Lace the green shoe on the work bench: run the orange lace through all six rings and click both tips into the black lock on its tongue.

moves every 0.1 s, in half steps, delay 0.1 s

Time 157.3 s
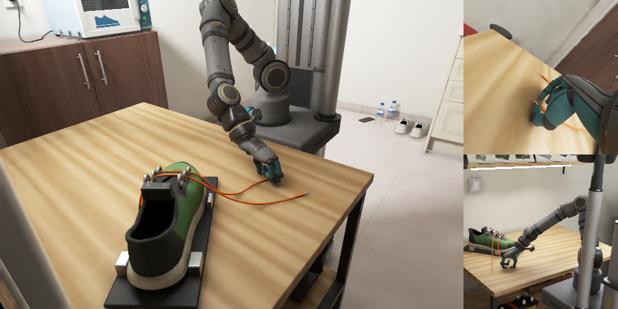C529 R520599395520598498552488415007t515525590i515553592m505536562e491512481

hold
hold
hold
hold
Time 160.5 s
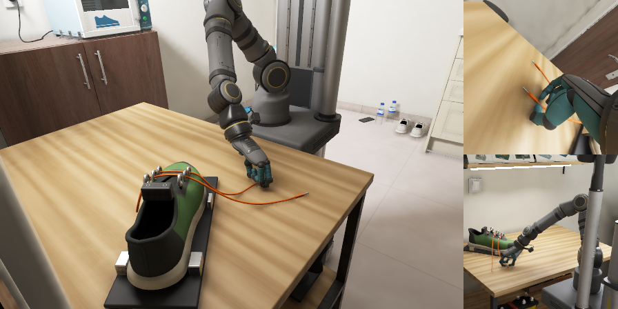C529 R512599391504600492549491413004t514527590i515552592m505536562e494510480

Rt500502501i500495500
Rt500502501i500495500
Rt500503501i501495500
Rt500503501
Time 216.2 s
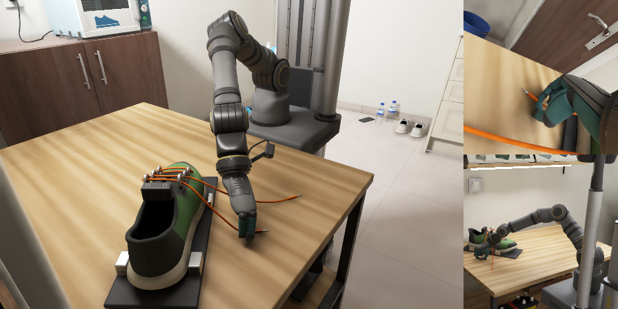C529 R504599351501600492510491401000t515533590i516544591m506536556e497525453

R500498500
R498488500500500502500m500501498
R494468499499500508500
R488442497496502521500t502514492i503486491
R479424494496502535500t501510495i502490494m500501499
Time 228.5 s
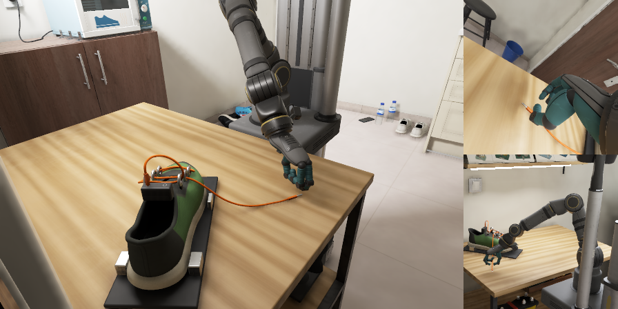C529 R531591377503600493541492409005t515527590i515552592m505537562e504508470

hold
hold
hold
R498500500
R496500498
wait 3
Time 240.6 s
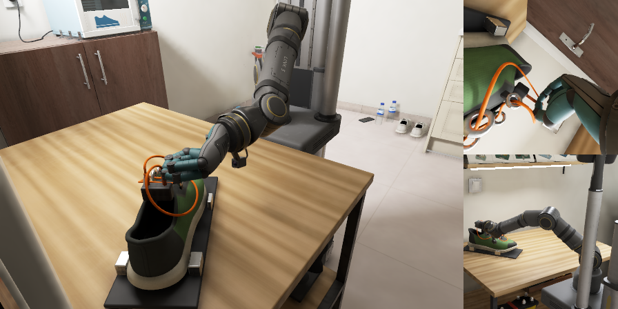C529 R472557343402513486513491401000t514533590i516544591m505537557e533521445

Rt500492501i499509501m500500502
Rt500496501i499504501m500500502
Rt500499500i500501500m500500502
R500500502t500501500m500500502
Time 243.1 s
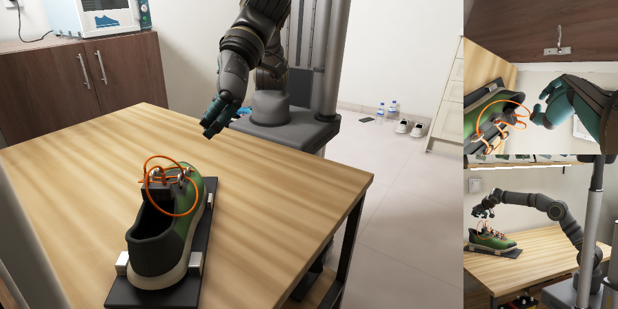C529 R489544345439579492507495400005t514527590i515552592m505536562e522513453

hold
hold
hold
hold
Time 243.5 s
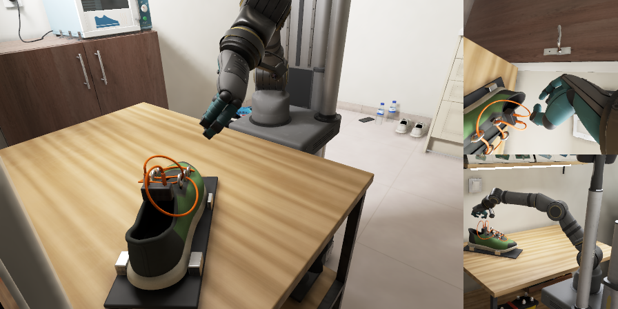C529 R489544345439579492507495400005t514527590i515552592m505536562e522513453

hold
hold
hold
hold
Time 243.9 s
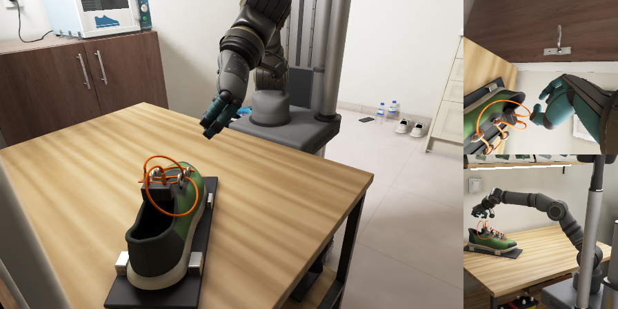C529 R489544345439579492507495400005t514527590i515552592m505536562e522513453

done
